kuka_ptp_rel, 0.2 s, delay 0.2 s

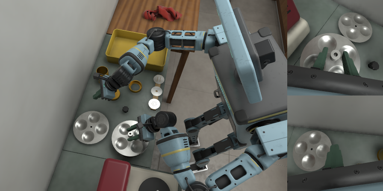R joints 101 28 -73 84 -138 75 56, 700 -164 122, 64 -2 -77, -2 -100 2, 0. L joints 95 25 -79 112 -151 90 77, 561 52 108, 70 -5 -71, -7 -100 0, 37. Torso joints 411. Base. Camera 627 397 1107, -14 -47 -87, -98 18 6

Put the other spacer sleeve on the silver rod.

L: PTP_REL {A1 -0.01, A2 0.04, A3 0.00, A4 0.00, A5 0.02, A6 -0.15, A7 -0.15}
L: GRIP(13.0)
